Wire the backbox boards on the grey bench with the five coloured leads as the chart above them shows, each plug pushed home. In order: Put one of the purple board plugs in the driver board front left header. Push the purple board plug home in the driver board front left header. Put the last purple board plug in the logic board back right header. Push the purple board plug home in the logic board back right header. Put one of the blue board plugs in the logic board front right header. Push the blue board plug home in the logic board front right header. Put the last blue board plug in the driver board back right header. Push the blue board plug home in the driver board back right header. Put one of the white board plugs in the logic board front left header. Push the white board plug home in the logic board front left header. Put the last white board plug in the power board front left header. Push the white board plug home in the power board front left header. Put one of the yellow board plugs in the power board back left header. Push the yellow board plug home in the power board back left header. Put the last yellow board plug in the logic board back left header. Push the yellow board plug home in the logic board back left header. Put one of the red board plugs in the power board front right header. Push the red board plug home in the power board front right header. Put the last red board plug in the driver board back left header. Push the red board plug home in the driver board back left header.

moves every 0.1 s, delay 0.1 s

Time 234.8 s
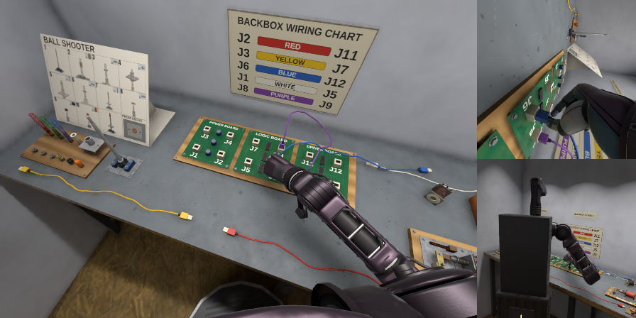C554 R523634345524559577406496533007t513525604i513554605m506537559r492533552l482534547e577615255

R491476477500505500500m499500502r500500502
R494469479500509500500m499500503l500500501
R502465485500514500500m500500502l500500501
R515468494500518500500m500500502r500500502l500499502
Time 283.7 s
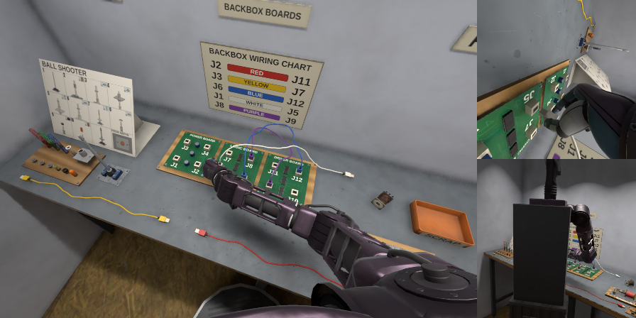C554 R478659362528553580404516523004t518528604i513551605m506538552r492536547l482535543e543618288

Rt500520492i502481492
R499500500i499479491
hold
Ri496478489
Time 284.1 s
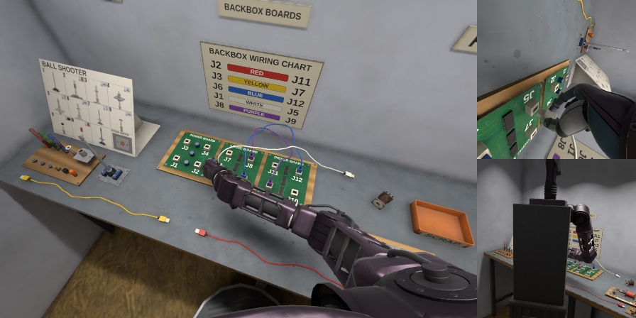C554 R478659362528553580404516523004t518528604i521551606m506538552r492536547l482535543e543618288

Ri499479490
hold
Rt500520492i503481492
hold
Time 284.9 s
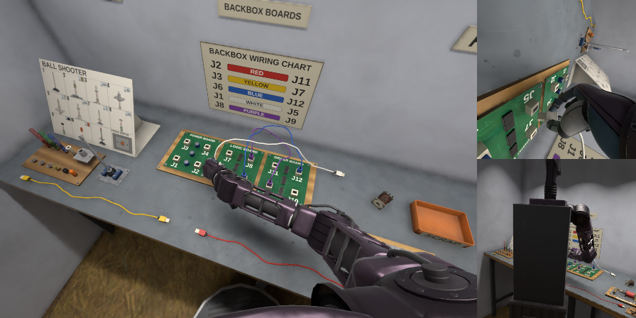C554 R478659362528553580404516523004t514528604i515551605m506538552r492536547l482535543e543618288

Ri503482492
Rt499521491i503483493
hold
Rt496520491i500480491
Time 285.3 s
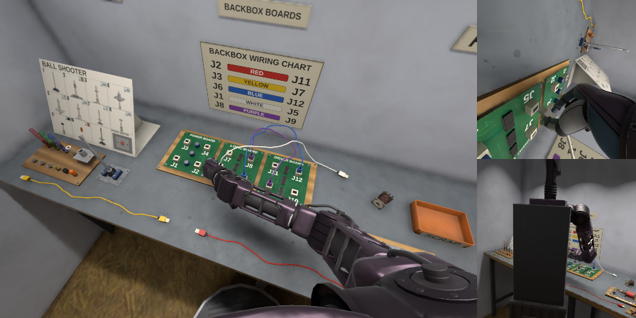C554 R478659362528553580404516523004t522528604i516551605m506538552r492536547l482535543e543618288

Rt496519492i504481492
hold
Ri497479490
Rt505520492i493479489
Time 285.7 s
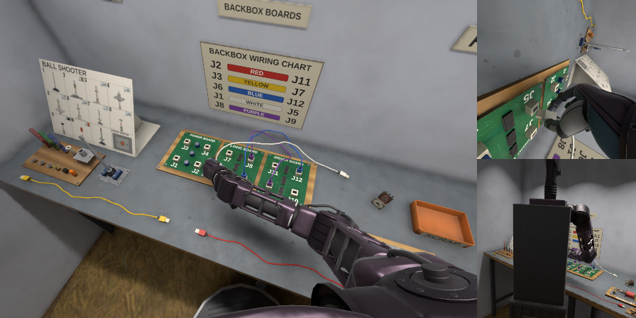C554 R478659362528553580404516523003t514528604i525550605m506538552r492536547l482535543e543618288

hold
Rt508521492i502481492
Rt502521491i503483493
hold
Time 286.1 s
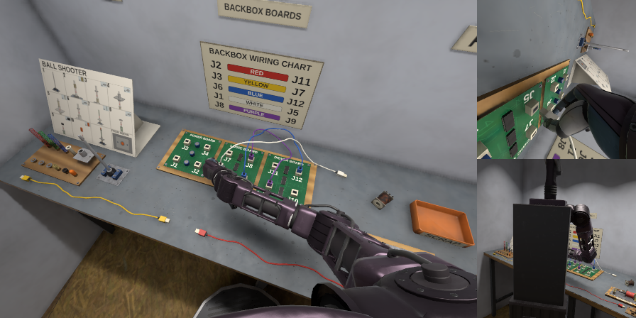C554 R478659362528553580404516523004t519528604i513550604m506538552r492536547l482535543e543618288

Rt496520492i503482492
hold
hold
hold
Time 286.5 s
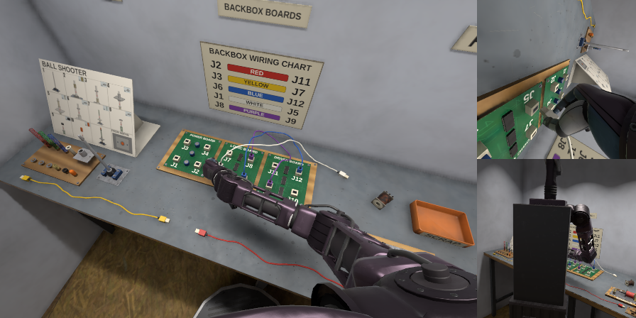C554 R478659362528553580404516523003t519529604i513552605m506538552r492536547l482535543e543618288

Rt497518493i504480492
hold
Rt496519492i503479491
hold
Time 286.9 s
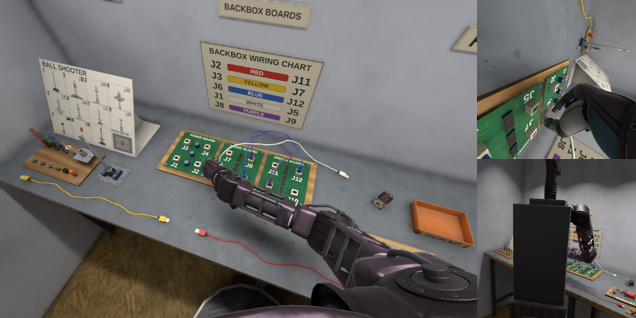C554 R478659362528553580404516523004t516528604i518552605m506538552r492536547l482535543e543618288

Rt502519492
Rt506518493i496479490
Rt509518493i496479490
hold
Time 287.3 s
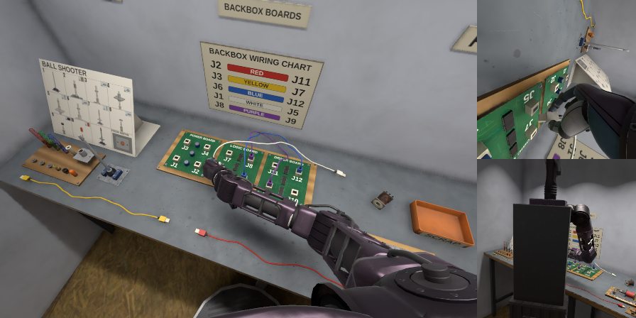C554 R478659362528553580404516523002t510530603i521551605m506538552r492536547l482535543e543618288

Rt510519492
R499500499501499499500i501480491
R499501499503498496500t504521492
R500502500505496493500t499521492i503481492
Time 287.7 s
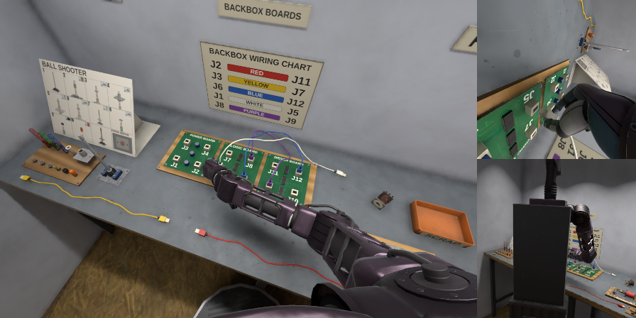C554 R478659362528553580404516523004t519528604i513551605m506538552r492536547l482535543e543618288

R499503500506494490500
R499502500506494490500t496519492
R499502500505495492500
R499501500503497495500
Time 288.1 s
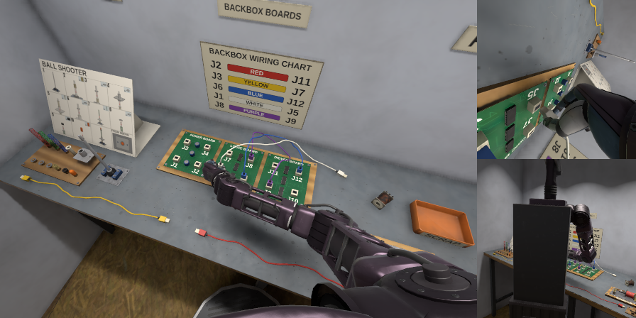C554 R478660362528543586405527517003t519528604i513551605m506538552r492536547l482535543e543617289

R499501499502498497500
Rt496520492
hold
hold
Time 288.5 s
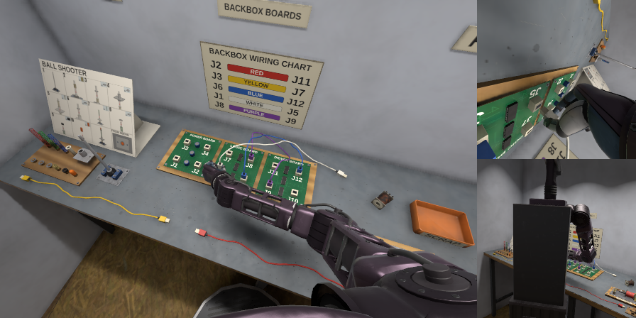C554 R478660362527540588406530516004t518528604i513551605m506538552r492536547l482535543e543617289

hold
hold
hold
Rt499519492i504479491
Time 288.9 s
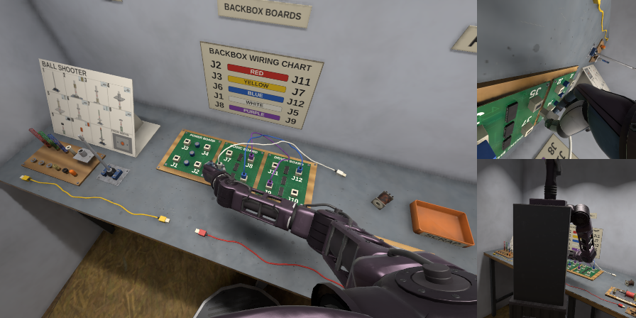C554 R478660362527540588406530516004t515528604i513552605m506538552r492536547l482535543e543617289

hold
R499500500502501503500
R499500500504502505500
R499501499505503507500
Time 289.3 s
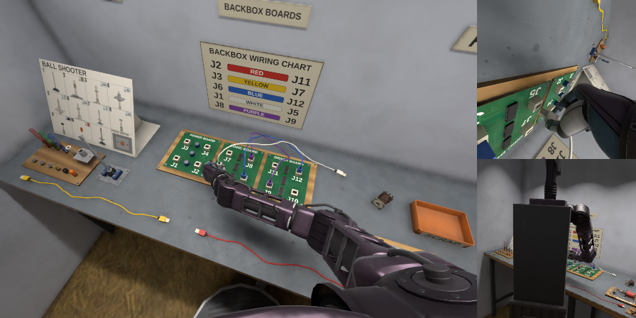C554 R478660362527539588406529516004t514528604i513551605m506538552r492536547l482535543e543618289

R499501498505503507500
R499501498504502505500
R500501498503501503500
R499502499
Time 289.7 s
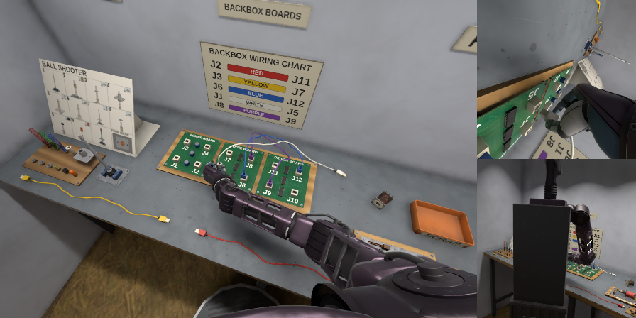C554 R478660362527536589404519521004t514528604i513551605m506538552r492536547l482535543e542621283

R499502499
R499502500
R499503499t499520492
R499503499
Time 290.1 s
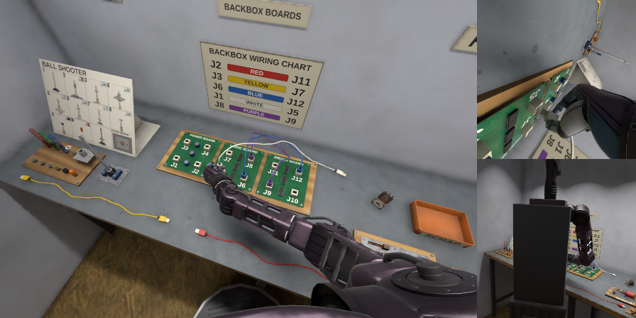C554 R478661362527535590404518522004t514528604i513551605m506538552r492536547l482535543e541621283

R499503499500501500500
R499503500500504500500
R499503499
R499503499501497500500
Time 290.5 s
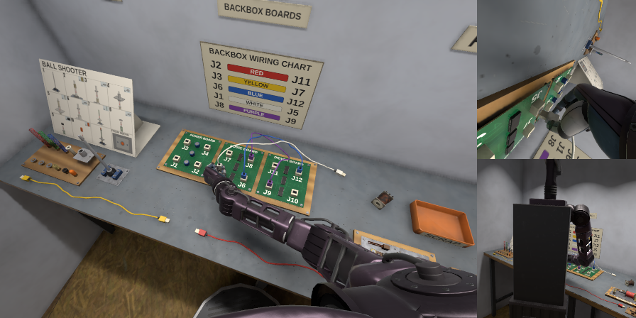C554 R478663362529536589405517525004t511528604i513552605m506538552r492536547l482535543e539622282

R500502499
R500502500500501500500
R499502500500505500500t504520493
R499503499500500500500
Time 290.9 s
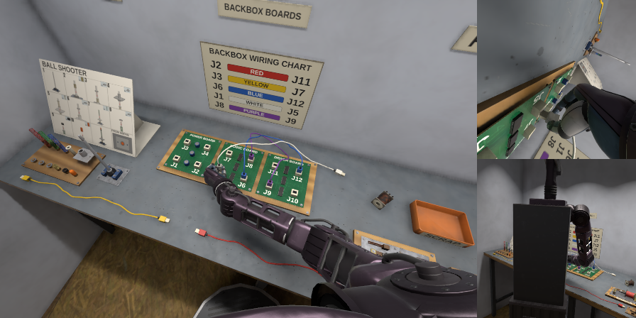C554 R478664362528535589404517524004t511528604i513552605m506538552r492536547l482535543e538622282

R501504499500496500500
R501504500500500500500
R501505500499504500500
R501506500499502499500
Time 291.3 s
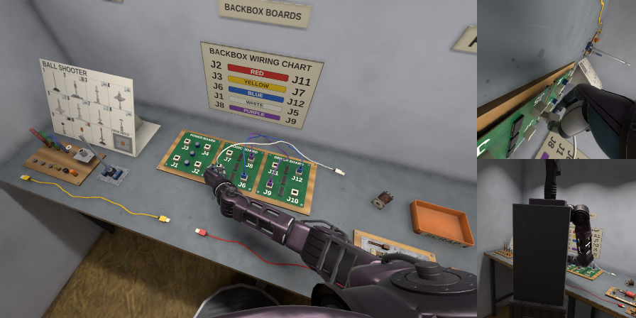C554 R478664362527535590404517522004t510528604i513552605m506538552r492536547l482535543e539622282

R502506500499498499500t508520492
R501499500500499500500
hold
hold
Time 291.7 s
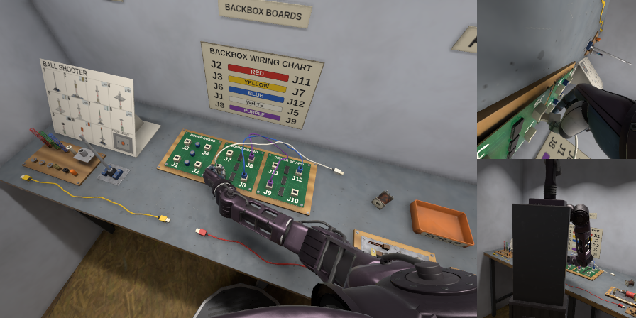C554 R478664362527535590404517523003t508529604i513552605m506538552r492536547l482535543e539622282

hold
hold
hold
R502498500499498499500
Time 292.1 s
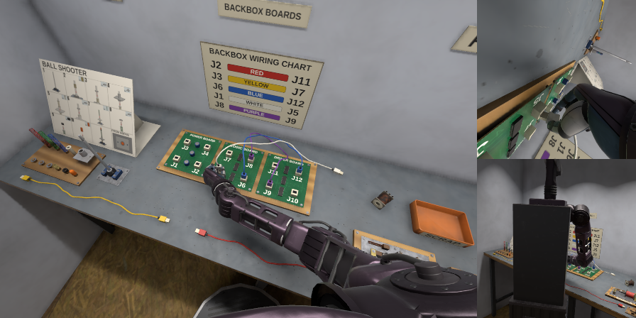C554 R478664362528535589404516524004t510528604i513552605m506538552r492536547l482535543e539622281

R502495500
R501492501
R499491500
hold
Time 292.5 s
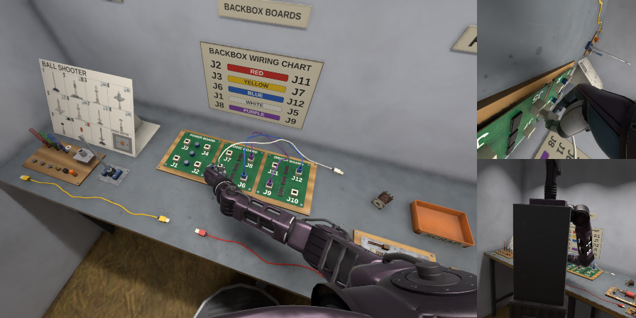C554 R478662362527536590404517522004t515528604i513551605m506538552r492536547l482535543e541621282

R499497499
hold
hold
hold
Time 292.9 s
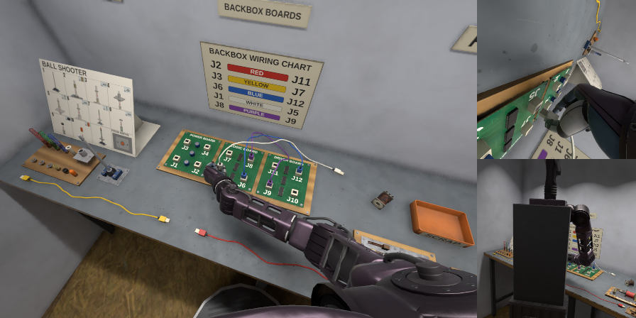C554 R478661362527536590404517522004t515528604i513551605m506538552r492536547l482535543e542621283

R499500499501501502500
R498500499503503505500
R498500499503504506500
R498499499503504506500
R499500499502503505500
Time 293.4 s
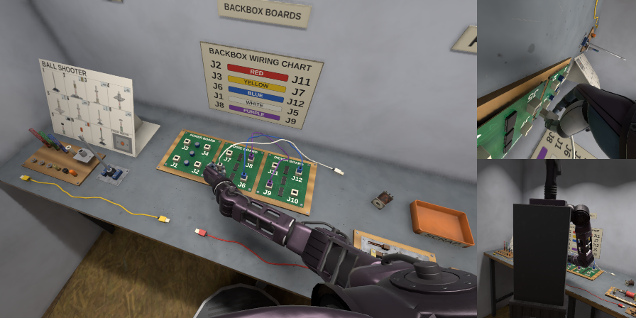C554 R478661362528535590404511526004t515528604i513551605m506538552r492536547l482535543e539623279

R499501499
R500502500t501520492i504480491
R499502500
R499503499
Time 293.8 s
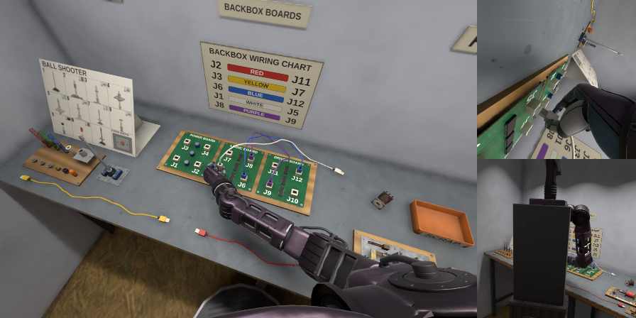C554 R478661362529534589404507528004t515528604i513551605m506538552r492536547l482535543e538624278

R499503499
R499503499500501500500
R498503499501504500500
R499503499500502500500t500520492
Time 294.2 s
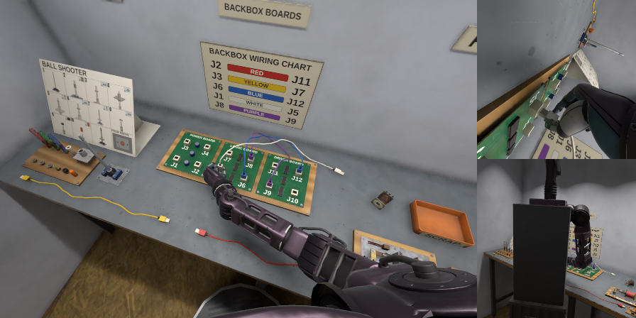C554 R478662362529534589404507529004t515528604i513551605m506538552r492536547l482535543e536624277

R500503499500496499500
R501502500500496499500
R500502500500503500500
R498502500
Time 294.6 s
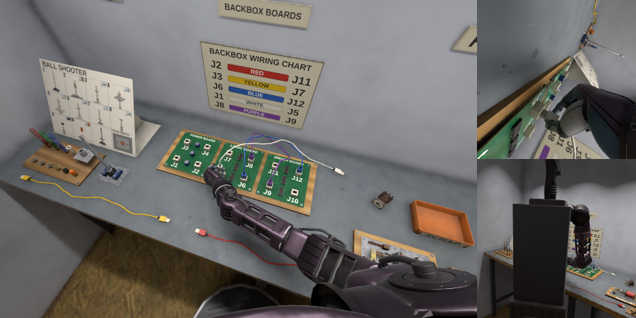C554 R478663362528534590404507527004t514528604i513551605m506538552r492536547l482535543e538624278

R499503499500499500500
R500503499
R501504500500501500500
hold
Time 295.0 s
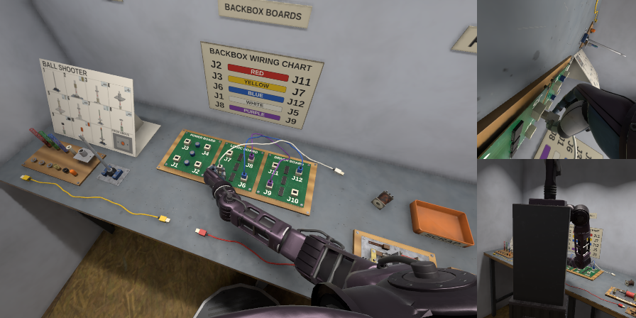C554 R478664362529534590404507528004t512528604i513552605m506538552r492536547l482535543e537624277

R500505500500500500500
R501506500500498499500
R502506500
R500500501500500500500
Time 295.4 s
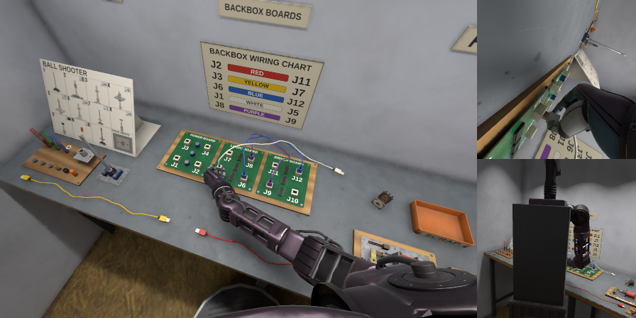C554 R478665362529533590404507529004t511528604i513552605m506538552r492536547l482535543e536624277

R500498500
R500499500
hold
hold
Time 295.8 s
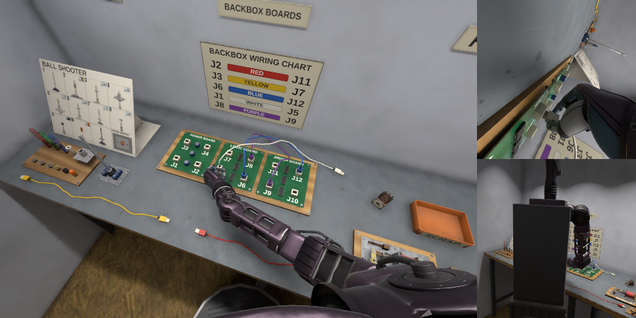C554 R478665362529534590404506529004t512528604i513552605m506538552r492536547l482535543e536624276

hold
R500500500499499499500t502515495i503484494
Rt501505499i501494499
Rt500499500i500501500
